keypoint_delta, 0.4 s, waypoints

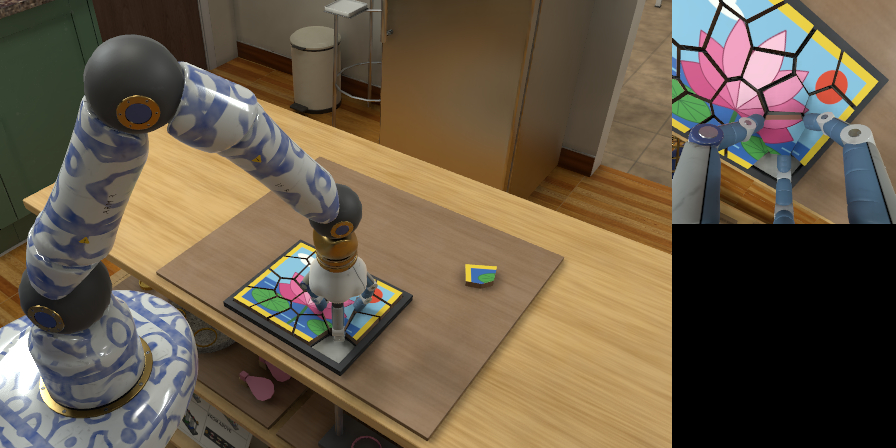R -7 788 754, 2 98 19, 85 9 -52, 51, tips 0 -33 146, 29 16 147, -29 17 146. Base. Camera 828, -1 62 78, 100 2 0

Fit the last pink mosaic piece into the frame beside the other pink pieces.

R500496500496500503503501498t500497500i502501500m498501500
